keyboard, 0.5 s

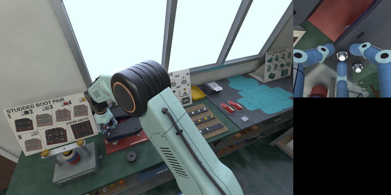R -226 618 407, 0 100 -1, 58 0 -82, 28, tips 0 -22 147, 19 11 147, -19 11 146. Base. Camera 767, 0 68 73, 100 0 0

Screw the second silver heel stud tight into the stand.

> x27 thumb 0 4 -1 index -6 -3 0 middle 5 -2 0
